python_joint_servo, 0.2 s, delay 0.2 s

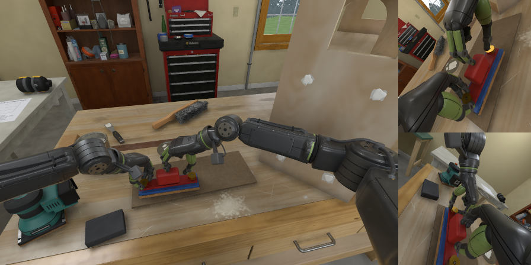R joints 78 38 -83 90 102 -42 -29, 532 -36 102, 9 23 -97, 32 92 24, 40, tips 15 19 125, 24 74 125, 6 74 125, -10 40 66, -22 39 60. L joints 87 37 -99 98 67 -48 34, 536 77 61, 0 0 -100, -80 60 1, 19, tips 24 -33 124, 25 -69 125, 4 -64 124, -10 -42 56, -22 -42 51. Torso joints 426. Base. Head -12 36. Camera 108 -17 551, 79 -17 -59, -21 -98 0
right.servo_j([1.358, 0.662, -1.444, 1.573, 1.785, -0.737, -0.514])
right.gripper.move(0.040)
right.move_thumb(0.015, 0.019, 0.125)
right.move_index(0.024, 0.074, 0.125)
right.move_middle(0.006, 0.074, 0.125)
right.move_ring(-0.010, 0.040, 0.066)
right.move_little(-0.022, 0.039, 0.060)
left.servo_j([1.526, 0.642, -1.722, 1.708, 1.162, -0.836, 0.595])
left.gripper.move(0.019)
left.move_thumb(0.024, -0.033, 0.124)
left.move_index(0.025, -0.069, 0.125)
left.move_middle(0.004, -0.064, 0.124)
left.move_ring(-0.010, -0.042, 0.056)
left.move_little(-0.022, -0.042, 0.051)
torso.move(0.426)
base.move(0.000, 0.000, 0.000)
head.move(-0.209, 0.630)

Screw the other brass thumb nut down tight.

right.servo_j([1.354, 0.653, -1.458, 1.563, 1.778, -0.748, -0.509])
right.gripper.move(0.042)
right.move_middle(0.007, 0.077, 0.127)
right.move_little(-0.021, 0.039, 0.060)
left.servo_j([1.525, 0.638, -1.722, 1.707, 1.168, -0.836, 0.591])
left.gripper.move(0.035)
left.move_thumb(0.016, -0.022, 0.125)
left.move_index(0.024, -0.070, 0.125)
left.move_middle(0.006, -0.073, 0.125)
left.move_ring(-0.010, -0.041, 0.060)
left.move_little(-0.021, -0.040, 0.057)
base.move(0.000, 0.000, -0.001)
